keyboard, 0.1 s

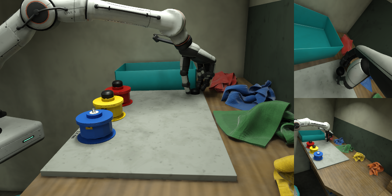R 183 255 910, 0 100 0, 83 0 56, 50, tips 21 31 176, 34 102 178, 9 102 178, -14 57 94, -31 55 85. Base. Camera 1095, -2 30 95, 100 5 0

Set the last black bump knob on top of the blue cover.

> f1 x4 thumb 0 2 0 index 0 -2 0 middle 0 -2 0
